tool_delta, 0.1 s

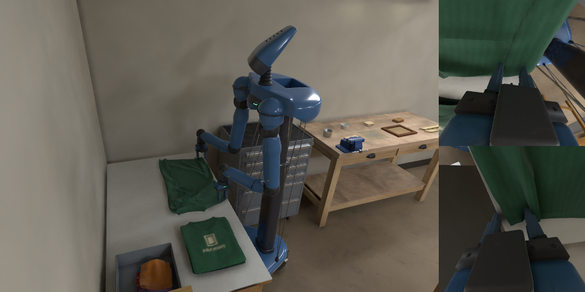R -109 1190 1982, 2 100 0, -97 2 -25, 52. L 55 1188 1474, 0 100 0, 89 0 46, 36. Base. Camera 1206, 1 48 88, 100 -3 0

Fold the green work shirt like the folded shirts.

R500509502500500500501 L500500500
